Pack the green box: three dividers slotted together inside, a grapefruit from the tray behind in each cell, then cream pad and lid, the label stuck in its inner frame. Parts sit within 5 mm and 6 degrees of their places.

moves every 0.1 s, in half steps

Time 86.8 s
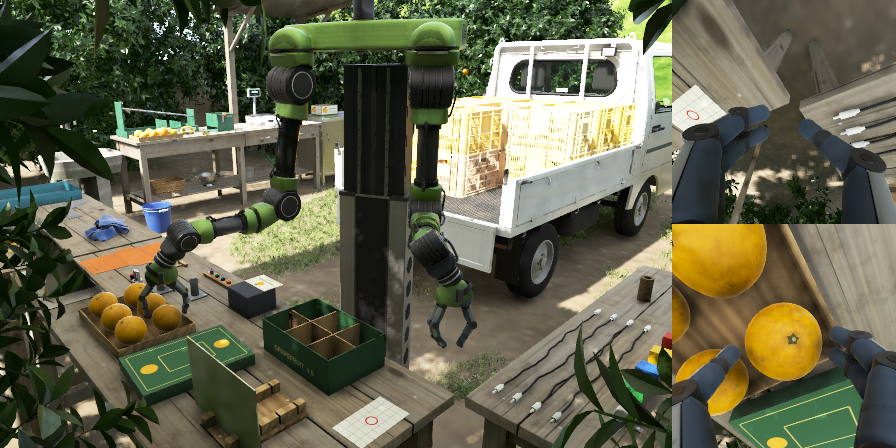C517 R375671592500600500596500527088t500447646i512552647m488552647e456607653 L571660527493596475599510512029t500524645i512477647m488478646e569607625

hold
hold
R502500502
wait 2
Rt500508500i500492500m500492500
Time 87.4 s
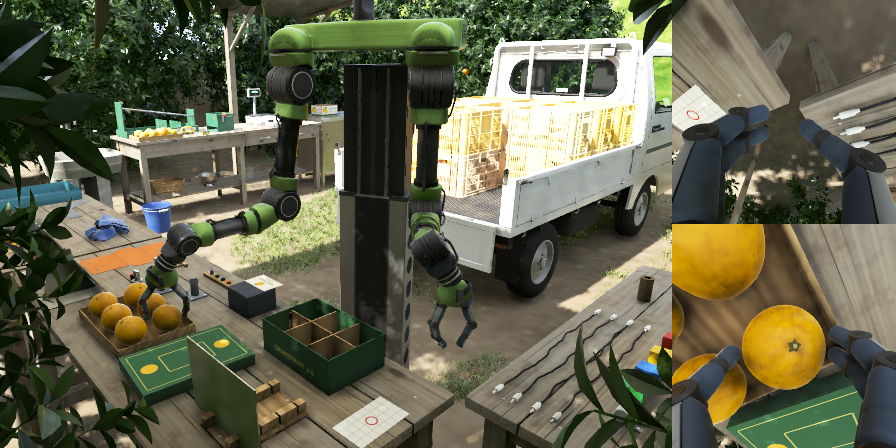C517 R375674592500600500596500527088t500447646i512552647m488552647e456607653 L571660528493596474599510512029t500524645i512477647m488478646e569607625

Rt500511500i500488500m500488500
Rt500511500i500488500m500488500
Rt500501500i500501500m500499500
Rt500508500i500497500m500495500
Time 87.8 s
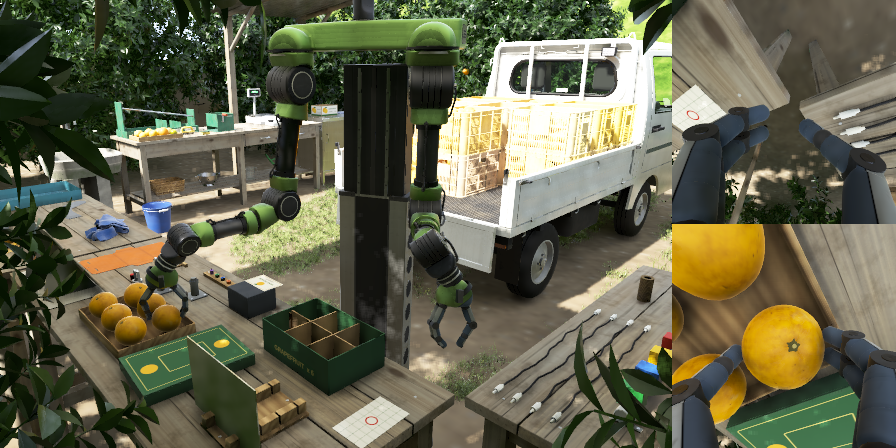C517 R375674592500600500596500527077t500452646i512546647m488546647e456607653 L571660527493596475599510512029t500524645i512477647m488478646e569607625

Rt500514499i500492500m500491500
Rt500515499i500490500m500489500
Rt500516498i500487499m500485499
Rt500516498i500486498
Rm500485498
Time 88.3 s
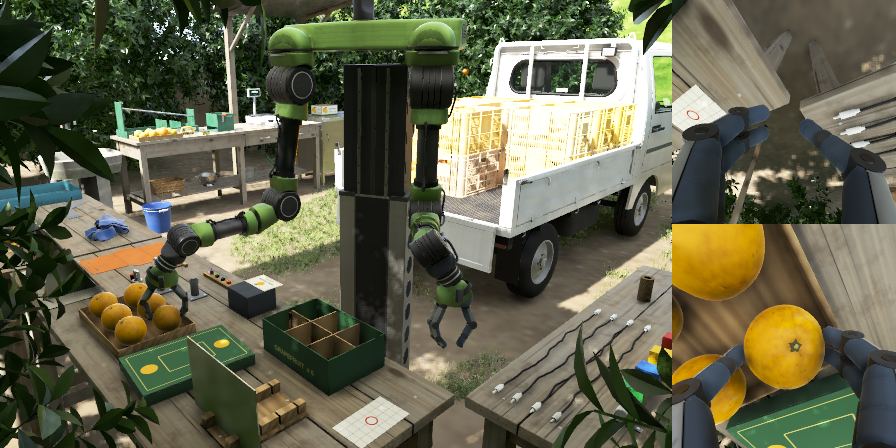C517 R375674592500600500596500527072t500455645i512544647m488545647e456607653 L571660527494596475599510512029t500524645i512477647m488478646e569607625

Ri500487499
hold
R502484502
R502466502
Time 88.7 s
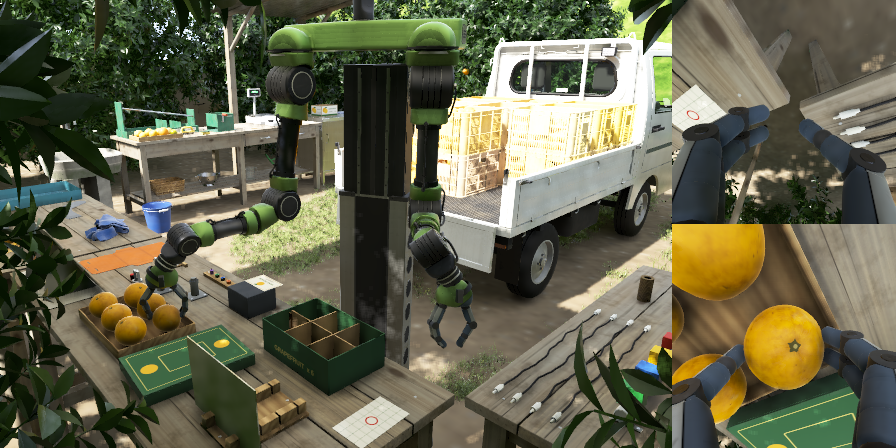C517 R375673592500600500596500527071t500455645i512543647m488544647e456607653 L571660527494596475599510512029t500524645i512477647m488478646e569607625

R506446500500498500500
R514434496500492500500
R540428488502484500500
R574430478502474500500
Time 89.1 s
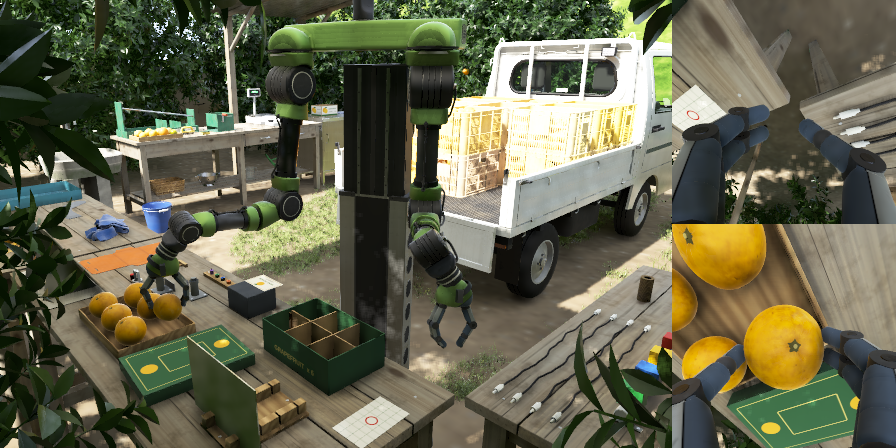C517 R378663591500600500595500532071t500455645i512543647m488544647e458607654 L571660527494596475599510512029t500524645i512477647m488478646e569607625

R610438466500468500500
R634446457500464500500
R646452455500464498500
R650458453500464498500
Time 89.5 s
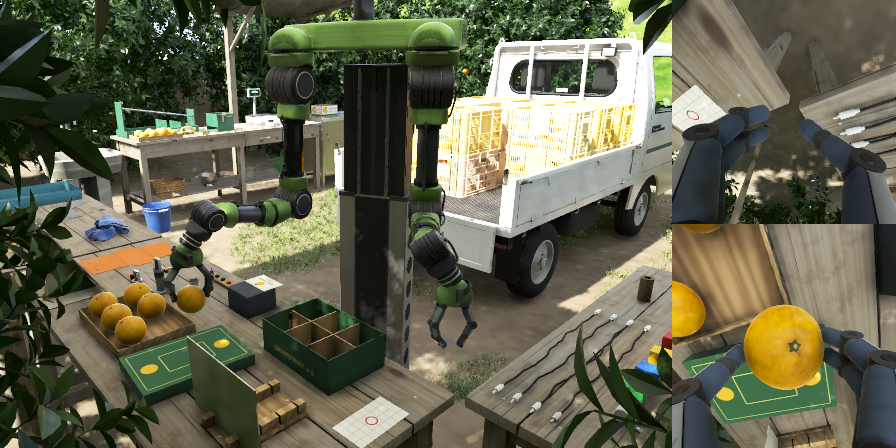C517 R399654584499600501586500550071t500455645i512543647m488544647e465608660 L571660528494596475599510512029t500524645i512477647m488478646e569607625

R652462451500464498500
R654466449500466498500
R654468449500466498500
R654472451500466496500
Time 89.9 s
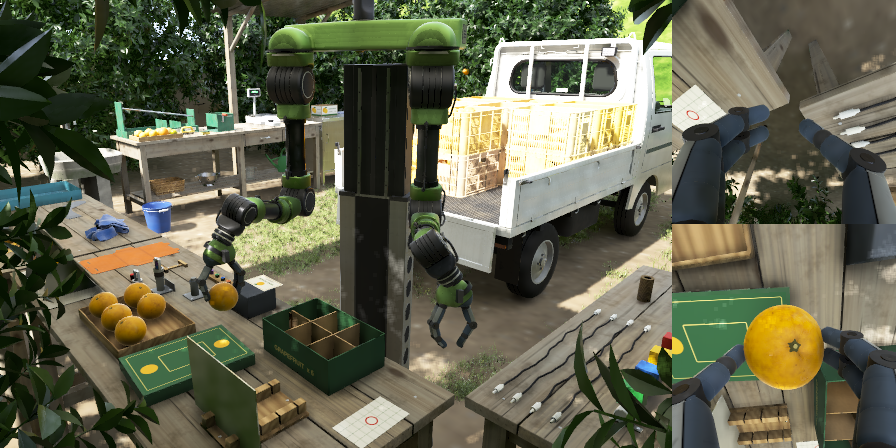C517 R424649576499600501575500566071t500455645i512543647m488544647e468608666 L571661527494596475599510512029t500524645i512477647m488478646e569607625

R654474451500466496500
R656476451502466498500
R656478449500466498500
R656480449500466498500
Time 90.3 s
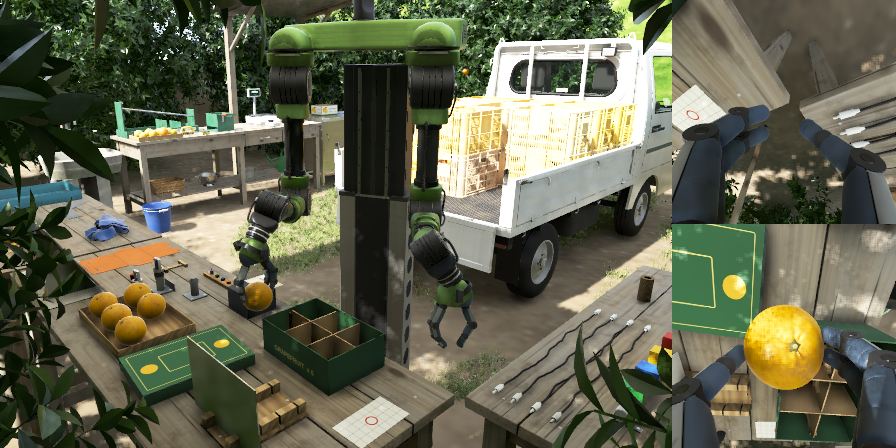C517 R450645568499600502560499580071t500455645i512543647m488544647e467608665 L571661527494596475599510512029t500524645i512477647m488478646e569607625

R656482449500466496500
R656484449500466496500
R656486449500464498500
R656490449500464498500
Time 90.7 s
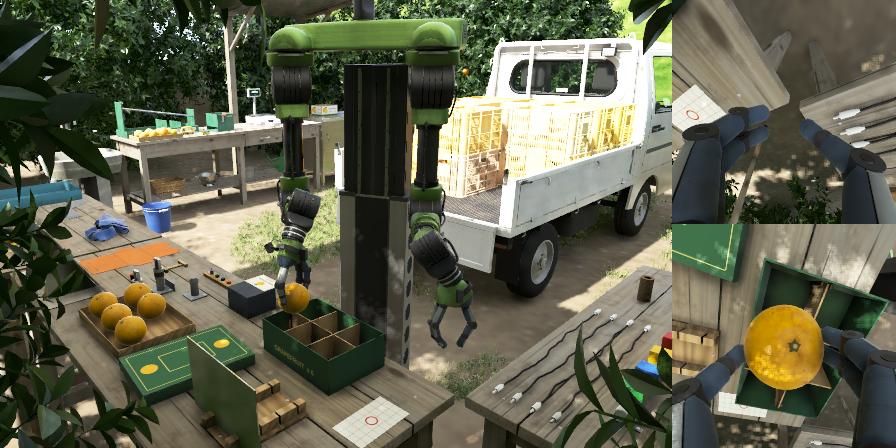C517 R472643560500600502546498589071t500455645i512543647m488544647e468608658 L571661527494596475599510512029t500524645i512477647m488478646e569607625

R658494449502464498500
R658496449502464498500
R652502451500462498500
R644510453500462498500
